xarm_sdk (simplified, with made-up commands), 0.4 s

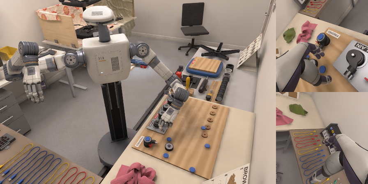R 379 -365 417, 0 0 -100, 100 0 0, 96, tips 15 -12 123, 21 106 124, 4 106 125, -13 107 122, -28 104 102. L 470 263 85, 0 1 -100, -44 90 1, 60, tips 15 -9 125, 24 -84 125, 6 -84 125, -10 -40 66, -21 -39 59. Base. Camera 1268 -71 959, -80 17 -58, 25 97 -5
right.set_servo_cartesian([379.1, -364.6, 416.8, -179.9, 0.1, 90.0])
right.set_gripper_position(850)
right.move_thumb(14.9, -12.0, 123.1)
right.move_index(21.1, 105.6, 124.2)
right.move_middle(3.9, 106.3, 125.3)
right.move_ring(-12.5, 106.7, 121.6)
right.move_little(-28.1, 104.4, 102.2)
left.set_servo_cartesian([470.2, 263.0, 84.8, 179.6, 0.0, -153.6])
left.set_gripper_position(528)
left.move_thumb(15.3, -9.3, 124.7)
left.move_index(23.6, -83.7, 125.1)
left.move_middle(6.5, -84.1, 125.2)
left.move_ring(-9.8, -40.0, 65.8)
left.move_little(-21.1, -38.9, 59.5)
base.move(0.0, 0.0, 0.0)

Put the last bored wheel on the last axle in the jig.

right.set_servo_cartesian([379.5, -364.5, 416.4, -180.0, 0.0, 90.0])
left.set_servo_cartesian([560.7, 245.8, 70.2, 180.0, 0.2, -153.6])
left.set_gripper_position(527)
left.move_thumb(15.3, -9.1, 124.4)
left.move_index(23.6, -83.5, 125.1)
left.move_middle(6.2, -84.7, 125.0)
left.move_ring(-9.8, -40.1, 65.2)
left.move_little(-20.8, -38.8, 59.5)
base.move(0.1, 0.0, 0.0)
